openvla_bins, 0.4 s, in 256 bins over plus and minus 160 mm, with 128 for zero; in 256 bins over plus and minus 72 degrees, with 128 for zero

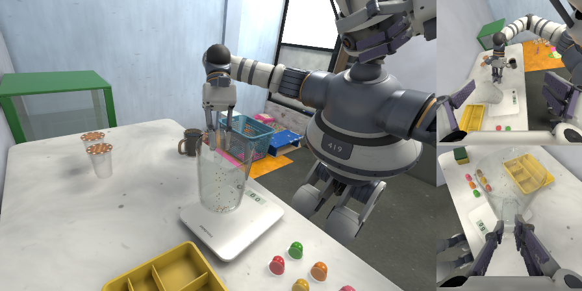R 3 -7 554, 2 98 -20, -99 -1 -14, 21. L 245 -193 422, -70 17 69, 71 2 71, 120. Camera 416, 7 -88 -47

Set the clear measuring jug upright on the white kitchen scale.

128 133 128 126 122 125 1 128 128 128 128 128 128 255
